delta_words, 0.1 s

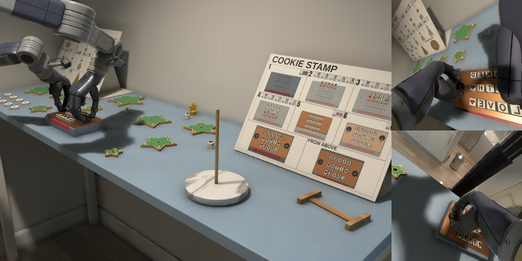R -350 417 1280, 0 100 0, -71 0 -70, 23, tips 15 27 124, 23 66 125, 6 65 125, -10 40 66, -21 39 59. L -461 417 1394, 0 100 0, -27 0 -96, 23, tips 15 -28 124, 24 -66 125, 6 -66 125, -10 -40 66, -22 -39 60. Base. Camera 473, 0 34 94, 100 0 0

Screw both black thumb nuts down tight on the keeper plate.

R down 7 tipaway 0 close 7t500504500i500495500m500495500r500500499l500500500 L down 6 near 1 close 5t500498500i500504500m500504500r500500500l501500500 B500500500
